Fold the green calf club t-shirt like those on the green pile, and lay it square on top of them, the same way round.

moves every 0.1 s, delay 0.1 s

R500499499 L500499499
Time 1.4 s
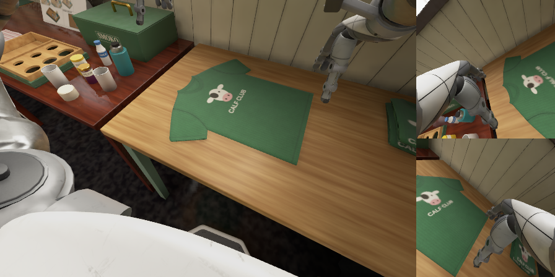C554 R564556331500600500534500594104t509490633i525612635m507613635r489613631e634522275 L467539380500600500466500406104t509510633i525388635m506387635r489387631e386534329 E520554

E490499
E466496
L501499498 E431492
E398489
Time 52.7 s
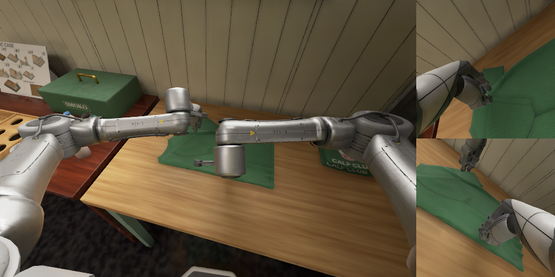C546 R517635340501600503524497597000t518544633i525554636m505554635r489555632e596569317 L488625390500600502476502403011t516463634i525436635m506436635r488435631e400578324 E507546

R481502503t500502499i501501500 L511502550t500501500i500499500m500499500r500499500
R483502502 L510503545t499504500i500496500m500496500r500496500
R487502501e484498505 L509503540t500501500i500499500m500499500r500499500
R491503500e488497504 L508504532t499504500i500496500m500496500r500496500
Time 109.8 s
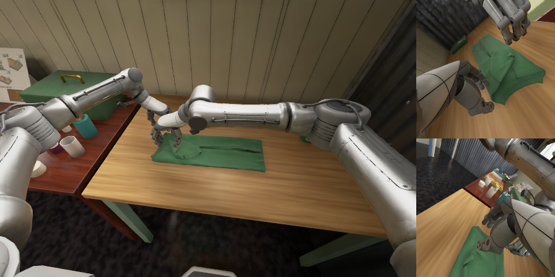C546 R460620357487599500402488512041t514522634i525579635m507580635r488580632e572566323 L448632394501600500401501512042t514478634i525420635m506421635r489420631e391570320 E507546

R476514502501500496500e466501502 L502502498
R478515502500500497500e467502501 L502502498
R480516502500500497500 L502503498500500501500
R483515502500500498500 L502503498
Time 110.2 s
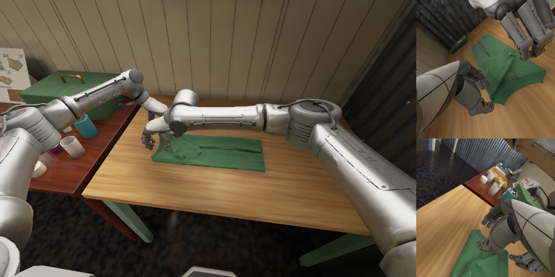C546 R451626358493600500401493512041t514522634i525579635m507580635r488580632e561567324 L449633394501600500401501512042t514478634i525420635m506421635r489420631e391571320 E507546

R487515501501501498500 L503503498500500501500
R491515500501501498500 L502503498
R494515499501500498500 L501505498
R497514499 L500506498
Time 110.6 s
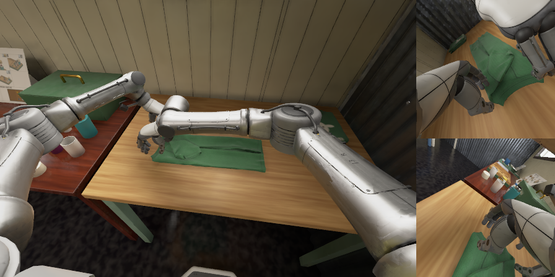C546 R445633359497600500401497513041t514522634i525579635m507580635r488580632e551570323 L449635394500600500401500512042t514478634i525420635m506421635r489420631e392572321 E507546

R499512499500500499500 L501507499
R500511499 L501507499
R500508498 L501507499
R501507499 L501506499
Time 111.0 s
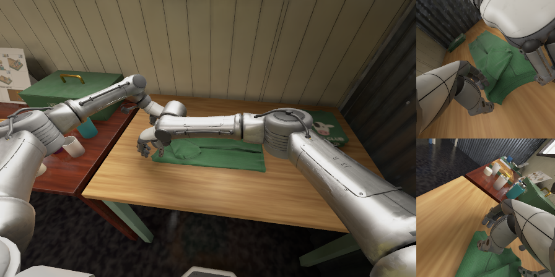C546 R444638359498600499401498512041t514522634i525579635m507580635r488580632e549572322 L449638394500600500401500512042t514478634i525420635m506421635r489420631e393573321 E507546

R501504499 L501504499
R501503499 L501502498
R501501498
hold
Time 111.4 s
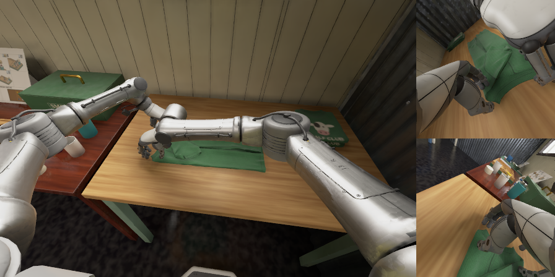C546 R444641359498600500401498512041t514522634i525579635m507580635r488580632e549574322 L449641394500600500401500512042t514478634i525420635m506421635r489420631e393575320 E507546

L501499499
hold
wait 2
R502498499
hold
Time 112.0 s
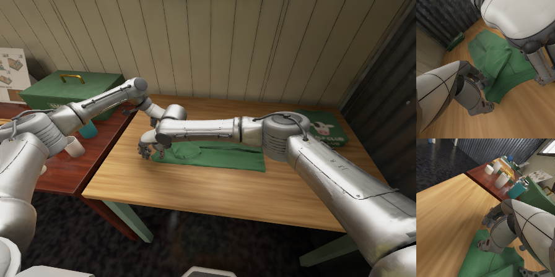C546 R444641359498600500401498512041t514522634i525579635m507580635r488580632e549574322 L449641394500600500401500512042t514478634i525420635m506421635r489420631e393575321 E507546

hold
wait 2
R501501499 L500501499
R501502499 L501502498
R501502498 L501502498
